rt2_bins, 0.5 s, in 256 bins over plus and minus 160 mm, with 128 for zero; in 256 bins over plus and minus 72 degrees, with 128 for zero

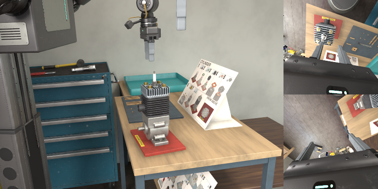R 585 -295 497, 0 0 -100, 0 100 0, 110. L 471 64 360, 1 0 -100, -34 94 -1, 45. Base. Camera 567 -980 518, -12 95 -29, 99 12 -4

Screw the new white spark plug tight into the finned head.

0 128 128 128 128 128 128 0 93 176 136 128 128 139 151 128 128 128
